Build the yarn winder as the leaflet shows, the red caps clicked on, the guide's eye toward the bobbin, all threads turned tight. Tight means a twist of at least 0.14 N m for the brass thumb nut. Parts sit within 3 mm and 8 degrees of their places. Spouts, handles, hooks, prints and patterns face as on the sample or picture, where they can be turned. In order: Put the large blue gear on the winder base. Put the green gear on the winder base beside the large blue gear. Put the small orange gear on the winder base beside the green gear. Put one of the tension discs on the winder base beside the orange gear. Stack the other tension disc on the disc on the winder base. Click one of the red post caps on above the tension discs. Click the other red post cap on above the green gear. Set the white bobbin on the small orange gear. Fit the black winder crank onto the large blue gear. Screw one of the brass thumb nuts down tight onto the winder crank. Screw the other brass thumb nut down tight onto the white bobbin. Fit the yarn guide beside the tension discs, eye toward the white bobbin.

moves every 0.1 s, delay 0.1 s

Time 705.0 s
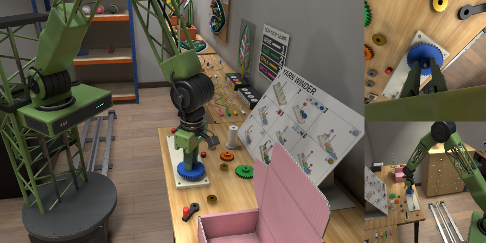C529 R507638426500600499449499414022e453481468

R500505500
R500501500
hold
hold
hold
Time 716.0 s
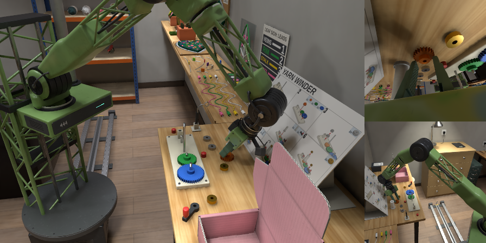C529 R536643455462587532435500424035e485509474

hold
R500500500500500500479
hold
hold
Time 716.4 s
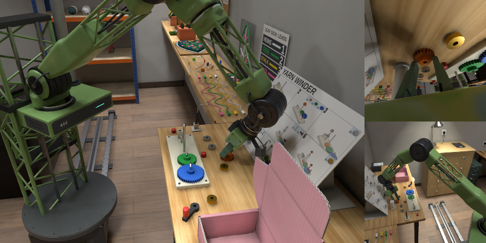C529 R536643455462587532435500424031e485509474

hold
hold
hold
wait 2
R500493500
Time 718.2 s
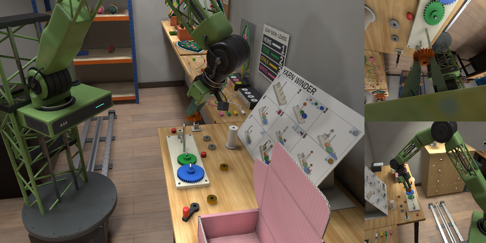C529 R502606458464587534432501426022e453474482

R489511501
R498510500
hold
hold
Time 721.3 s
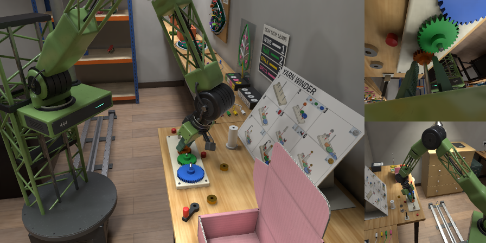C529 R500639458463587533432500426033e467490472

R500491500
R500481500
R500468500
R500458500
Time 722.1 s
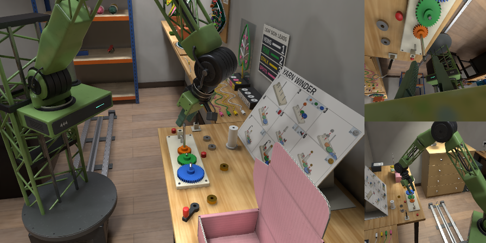C529 R500612458465588532432500426039e454476480

R527495510492499490500
R536522512491499490500
R536535513490499490500
R533541512490499490500
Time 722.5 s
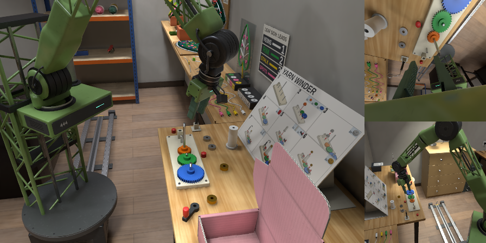C529 R514614463480596517433500425040e454472490

R531544511491499489500
R527544509491499489500
R519542506492499490500
R513535503494500492500
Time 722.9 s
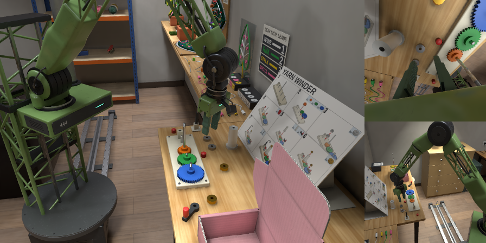C529 R524631466493600506434500425040e462477492

R506524500496500495500
R502513500497500497500
hold
hold
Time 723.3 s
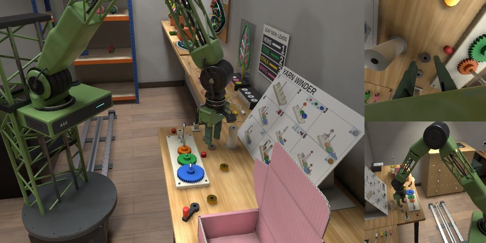C529 R527640467500600500434500425040e467481493

hold
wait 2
R500504500
R500508500
R500512500500499500500
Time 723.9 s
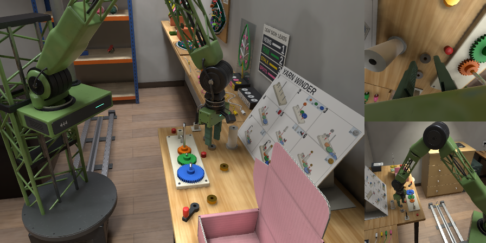C529 R527641467500600500434500425040e468481493

R500514500
R500512500
R500509500
hold
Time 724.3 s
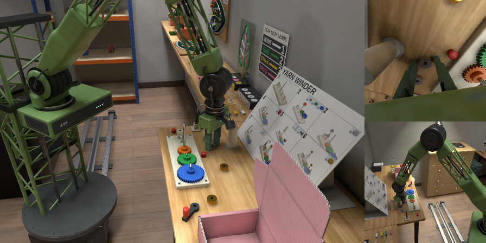C529 R527646467500600500435500424040e471484491

hold
R499500500500500500478
hold
hold
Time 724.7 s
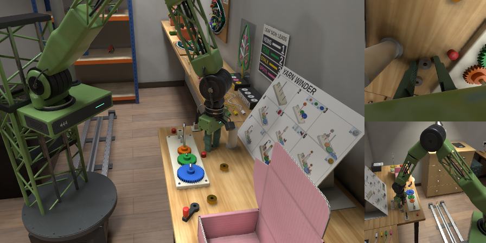C529 R527647467500600500435500424035e471485491

hold
hold
hold
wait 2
R500494500500501500500
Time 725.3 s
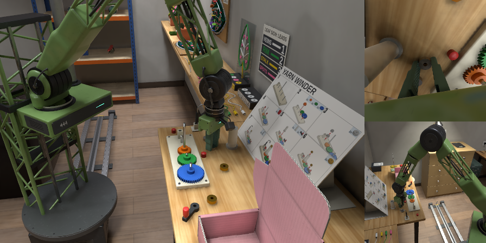C529 R527647467500600500435500424027e471485491

R500488500500502500500
R497481500500507500500
R492478501500512500500
R484478502500516500500
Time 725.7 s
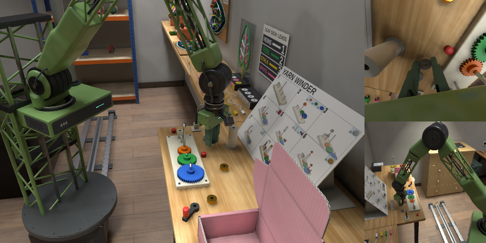C529 R526641467500600500429500429027e468482492

R477482503500518500500
R473486503500518500500
R470490504500518500500
R469493504500519500500
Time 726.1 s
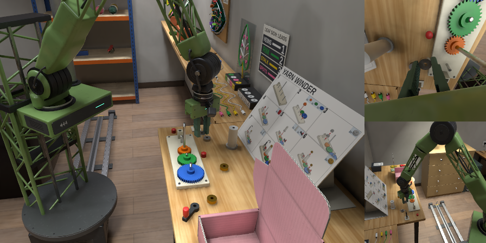C529 R515634468501600500413500450027e459474494

R469494503500518500500
R472497503500517500500
R476502503500515501500
R485506502500510501500
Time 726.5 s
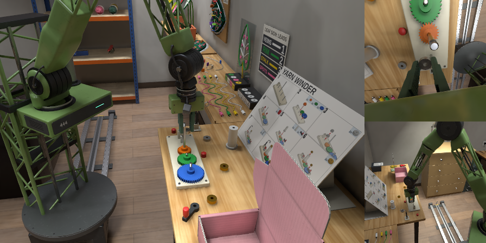C529 R502632470501600500403501475027e451468495

R493507501501506500500
R499505500500503500500
R500501500500501500500
hold
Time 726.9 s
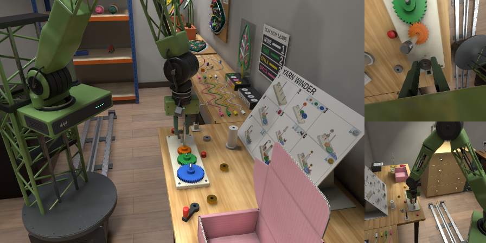C529 R500634470500600500401500484027e451469494

hold
hold
R500503500
R500506500
R500508500
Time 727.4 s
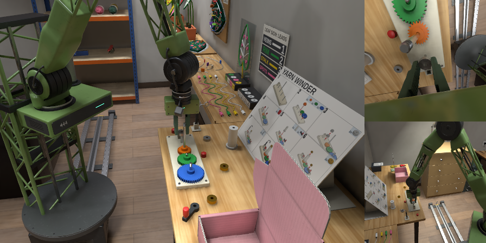C529 R500635470500600500401500484027e452469493

R500509500
R500513500
R500516500
R500514500
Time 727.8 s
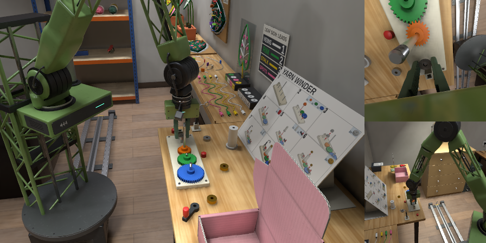C529 R500639470500600500401500484027e455471492

R500509500
hold
R500501500
hold
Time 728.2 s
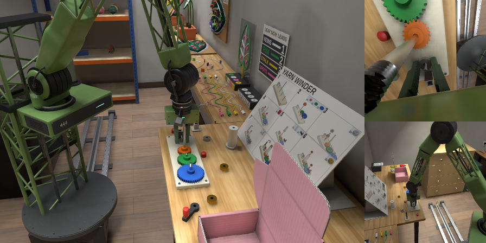C529 R500643470500600500401500484027e458474491

hold
hold
R500501500500500500510
R500501500500500500509
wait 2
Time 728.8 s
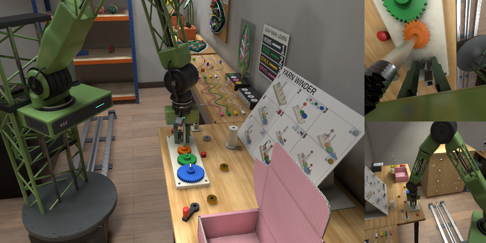C529 R500643470500600500401500484034e458474491

R500496500
R500490500
R502480501500502500504
R506471503500506500500
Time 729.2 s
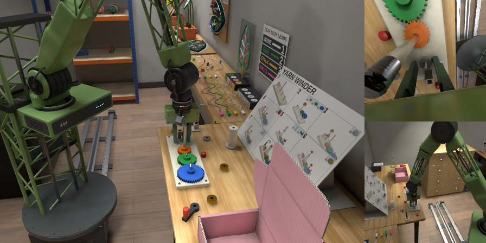C529 R500641470500600500401500484036e456473491

R515472507500511500500
R528483513500516500500
R536495517500518501500
R538501518500519500500
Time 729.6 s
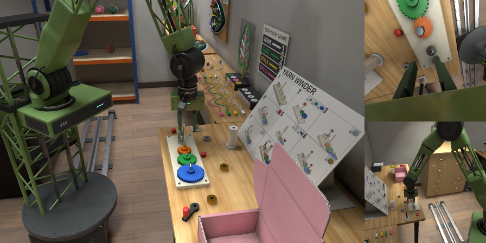C529 R507631473500600500400500500040e453468498

R535509516500518500500
R527519513500517500500
R517522508500514499500
R508517503500509499500
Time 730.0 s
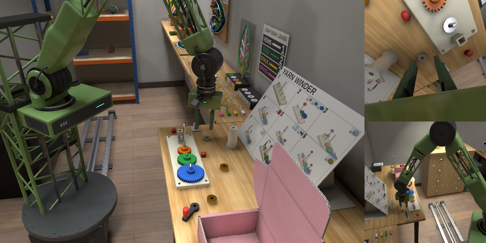C529 R522636481499600500404499530040e465476502

R502510501500505500500
hold
hold
R500500500
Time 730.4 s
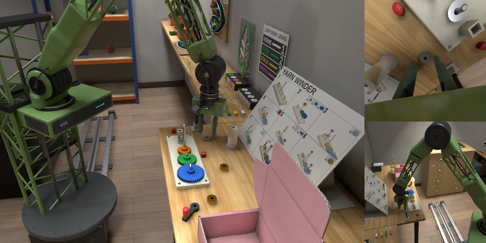C529 R523640481500600500407500536040e467478501

hold
hold
hold
R500503500
R500507500
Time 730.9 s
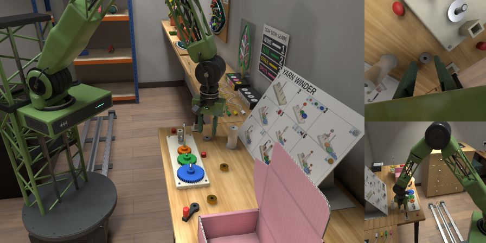C529 R523640481500600500407500536040e467478501

R500512500
R500514500
R500512500500499499500
R500509500
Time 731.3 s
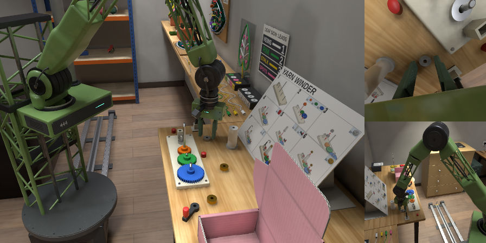C529 R523645481500600500407500536040e470481500

R500504500500500500500
hold
hold
R500500500500500500478
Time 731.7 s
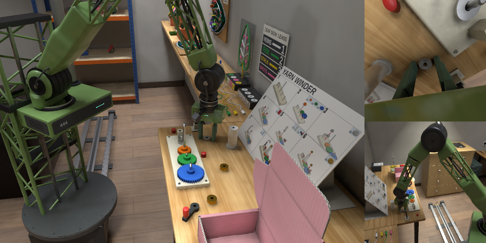C529 R523647481500600500406500535040e471482500

hold
hold
hold
hold
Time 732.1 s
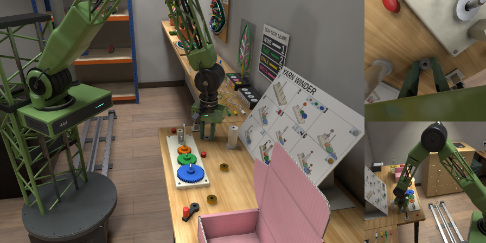C529 R523647481500600500406500535027e471482500

hold
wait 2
R500494500
R500488500500499500500
R497479499500494500500
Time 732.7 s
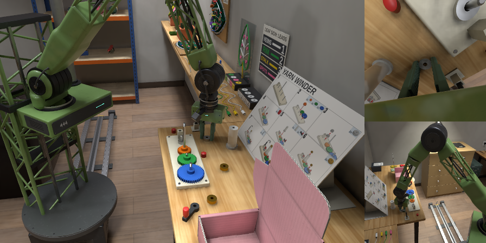C529 R523646481500600500406500535027e471481500

R492473496500488500500
R482471492500485500500
R473476488500483500500
R468485484500482500500
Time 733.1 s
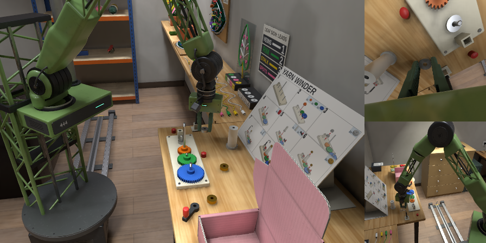C529 R518634479501600500401501517027e459472500

R465492483500483501500
R466500484500484501500
R471504486500486500500
R482507491500490500500
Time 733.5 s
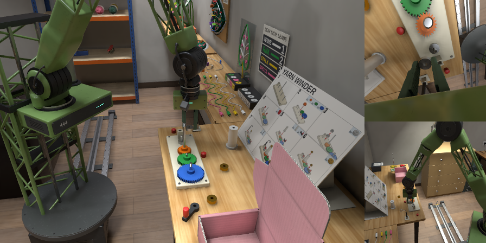C529 R505631472500600500400500494027e452468497

R492508497500494501500
R498506499
hold
hold
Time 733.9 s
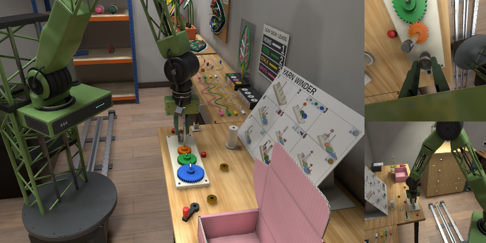C529 R500634470500600500401500484027e451469494

hold
hold
R500503500
R500506500
R500510500
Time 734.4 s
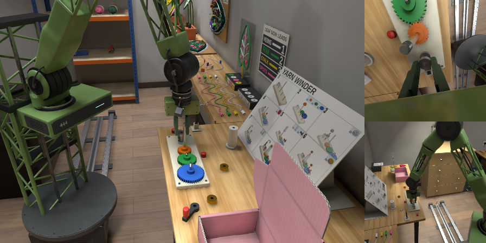C529 R500635470500600500401500484027e452469494

R500512501
R500512500
R500509500
R500505500
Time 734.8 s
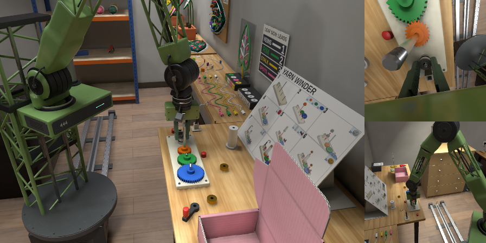C529 R500640470500600500401500484027e455472492

hold
hold
hold
hold
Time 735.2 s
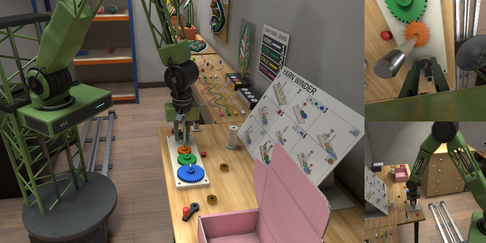C529 R500641470500600500401500484027e456472492

R500500500500500500510
R500500500500500500509
hold
hold
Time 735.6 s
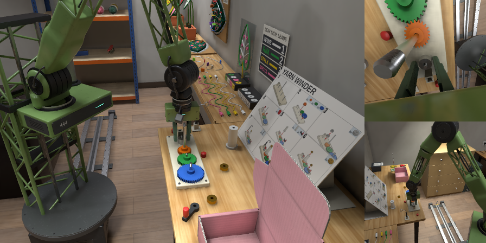C529 R500641470500600500401500484036e456472492

R500497500
R500491500
R498484505500500500494
R495477514
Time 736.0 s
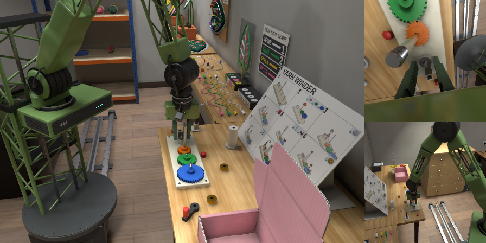C529 R500638470500600500401500484033e455471492

R491480527
R487491540
R486504544
R487512541
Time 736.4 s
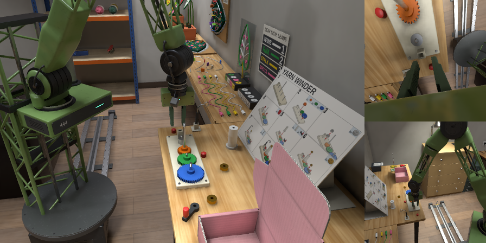C529 R495632484500600500401500484030e449465501

R491515529
R496515514
R498510504
R500505501
